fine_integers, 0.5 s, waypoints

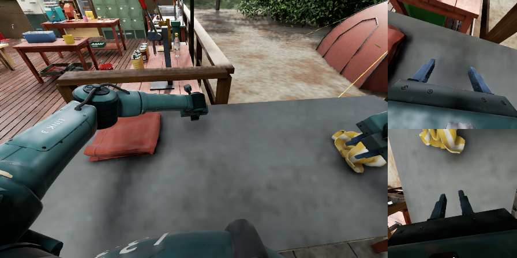R 518 -350 966, 44 -4 -90, -79 -49 -37, 30. L 698 189 860, 64 27 -72, 40 -92 1, 80. Base. Head 15 42. Camera 110 22 1312, 72 19 -67, 26 -97 0
51800,-35038,96614,-24850,14615,-5996,2986,69847,18853,85966,-27347,-5718,-10971,8048,0,0,0,2611,7332

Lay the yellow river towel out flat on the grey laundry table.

51825,-35074,96572,-24847,14614,-5986,2986,69885,18802,85925,-27343,-5713,-10965,8048,1235,-5768,330,2609,7332
